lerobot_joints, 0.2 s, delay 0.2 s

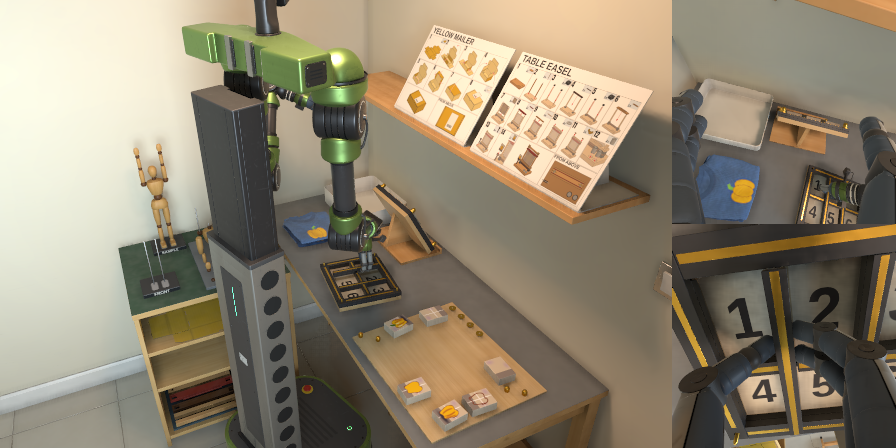R joints -35 0 71 29 -40 134, 398 45 50, -1 -2 -100, -43 -90 2, 11, tips 0 -14 144, 12 13 147, -12 14 146. L joints 44 8 140 86 -112 83, 474 324 580, 82 -18 -55, -14 -98 11, 126, tips 0 75 145, 12 -74 147, -12 -74 147. Torso joints 810. Base. Camera -790 -1274 1268, 54 67 -50, 77 -64 -3
{"right_j1.pos": -35.4, "right_j2.pos": 0.5, "right_j3.pos": 71.3, "right_j4.pos": 28.6, "right_j5.pos": -40.4, "right_j6.pos": 133.9, "right_grip.pos": 9, "right_thumb_x.pos": 0.0, "right_thumb_y.pos": -14.2, "right_thumb_z.pos": 144.5, "right_index_x.pos": 11.5, "right_index_y.pos": 13.4, "right_index_z.pos": 146.6, "right_middle_x.pos": -11.5, "right_middle_y.pos": 14.2, "right_middle_z.pos": 146.0, "left_j1.pos": 43.9, "left_j2.pos": 8.3, "left_j3.pos": 139.6, "left_j4.pos": 86.4, "left_j5.pos": -112.2, "left_j6.pos": 83.3, "left_grip.pos": 100, "left_thumb_x.pos": 0.0, "left_thumb_y.pos": 75.2, "left_thumb_z.pos": 145.4, "left_index_x.pos": 11.5, "left_index_y.pos": -74.1, "left_index_z.pos": 146.5, "left_middle_x.pos": -11.5, "left_middle_y.pos": -74.1, "left_middle_z.pos": 146.5, "t1.pos": 810.0, "forward.pos": 0.0, "left.pos": 0.0, "turn_left.pos": 0.0}

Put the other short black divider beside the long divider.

{"right_j1.pos": -35.1, "right_j2.pos": 1.1, "right_j3.pos": 69.2, "right_j4.pos": 29.7, "right_j5.pos": -39.2, "right_j6.pos": 132.3, "right_grip.pos": 0, "right_thumb_x.pos": 0.0, "right_thumb_y.pos": -4.2, "right_thumb_z.pos": 141.5, "right_index_x.pos": 11.5, "right_index_y.pos": 3.0, "right_index_z.pos": 142.7, "right_middle_x.pos": -11.5, "right_middle_y.pos": 4.4, "right_middle_z.pos": 142.1, "left_j1.pos": 43.9, "left_j2.pos": 8.3, "left_j3.pos": 139.5, "left_j4.pos": 86.4, "left_j5.pos": -112.2, "left_j6.pos": 83.3, "left_grip.pos": 100, "left_thumb_x.pos": 0.0, "left_thumb_y.pos": 75.2, "left_thumb_z.pos": 145.4, "left_index_x.pos": 11.5, "left_index_y.pos": -74.1, "left_index_z.pos": 146.5, "left_middle_x.pos": -11.5, "left_middle_y.pos": -74.1, "left_middle_z.pos": 146.5, "t1.pos": 810.0, "forward.pos": 0.1, "left.pos": 0.0, "turn_left.pos": 0.0}
